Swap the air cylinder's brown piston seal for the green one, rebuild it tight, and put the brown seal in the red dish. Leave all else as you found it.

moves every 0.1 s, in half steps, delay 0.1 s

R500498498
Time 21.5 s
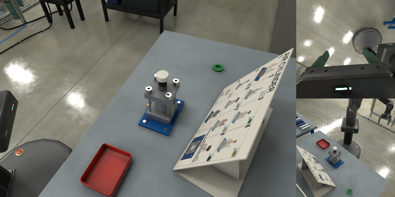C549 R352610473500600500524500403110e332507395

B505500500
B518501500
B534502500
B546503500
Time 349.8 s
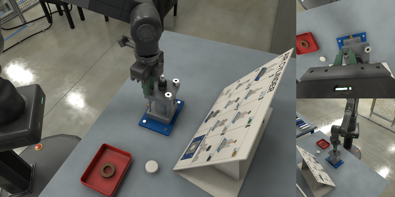C549 R495629368500600500553500585018e418520377

hold
R498498500500508498500
R498498500500548498500
R498498500500590500500
R498500500500610500500
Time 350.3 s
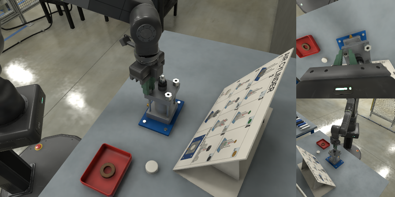C549 R495629368500600500566500575018e418520377

R498500500500614500500
R498500500500614500500
R498500500500614500500
R498500500500614500500
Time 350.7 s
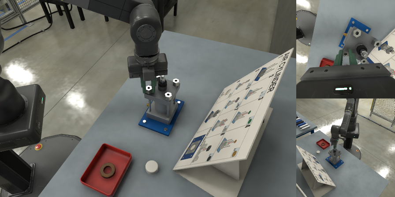C549 R495629368500600500600500500018e418520377

R498500500500614500500
R498500500500614500500
R498500500500614500500
R498500500500614500500
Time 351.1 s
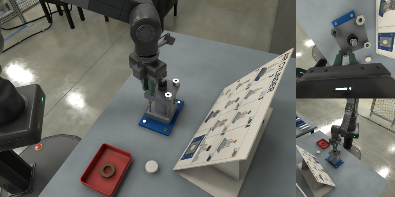C549 R495629368500600500564500423018e418520377

R498500500500614500500
R498500500500614500500
R498500500500614500500
R498500500500614500500
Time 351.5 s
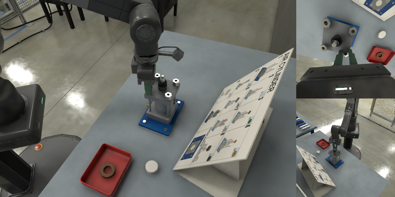C549 R495629368500600500483500402018e418520377

R498498500500614500500
R498498500500614500500
R498500500500614500500
R498500500500614500500
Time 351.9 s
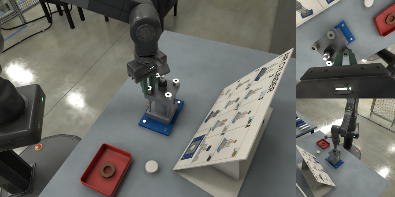C549 R495629368500600500413500450018e418520377

R498500500500614500500
R498500500500614500500
R498500500500614500500
R498500500500614500500
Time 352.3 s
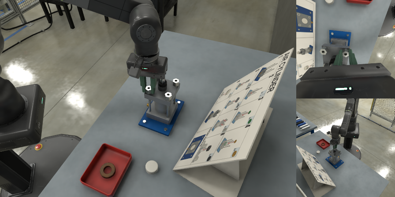C549 R495629368500600500406500534018e418520378

R498500500500606500515
R498498500500566500508
hold
hold
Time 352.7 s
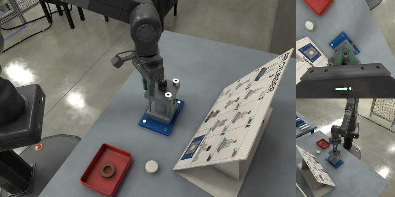C549 R495629368500600500452500588018e418520378

R498498500500492500500
R498500500500452500500
R498500500500408500500
R498498500500390500500
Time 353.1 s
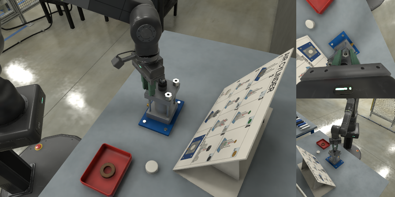C549 R495629368500600500440500580026e418520378

R498498500502386500500
R498498500502386500500
R498498500500386500500
R498498500500386500500
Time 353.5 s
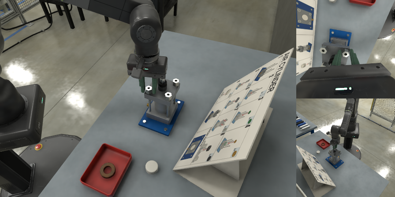C549 R495629368500600500400500506026e418520377

R498498500500386500500
R498500500500386498500
R498500502500386498500
R498498500500386500500
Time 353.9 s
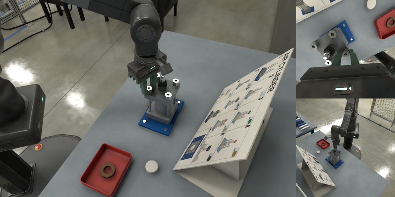C549 R495629368500600500431500428026e418520377

R498498500500386500500
R498498500500386500500
R498498500500386500500
R498498500500386500500
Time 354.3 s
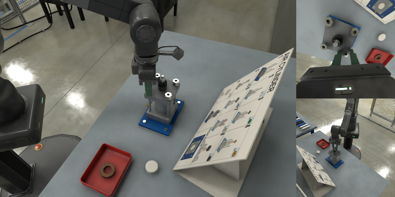C549 R495629368500600501511501401026e418520377

R498500500500386500500
R498500500500386498500
R498498500500388498500
R498498500498388500500
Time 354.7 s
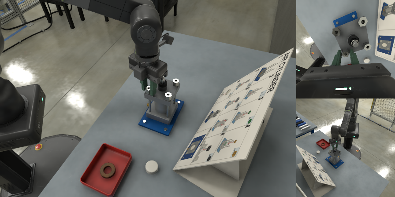C549 R495629368500600501583500445026e418520377

R498498500498386500500
R498498500500386500500
R498498500502386500500
R498498500500386500500
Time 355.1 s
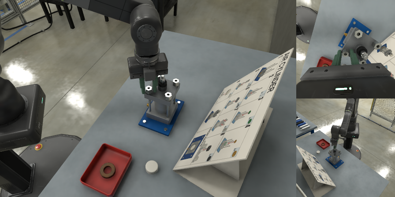C549 R495629368500600500596500528026e418520378

R498500500500394498474
R498498500500434498500
R498498500500478500500
hold
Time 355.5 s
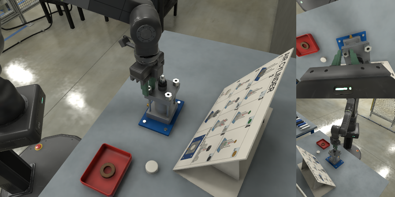C549 R495629368500600500554500584026e418520377

hold
hold
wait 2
R498500500500548500500
R498500500500596500500
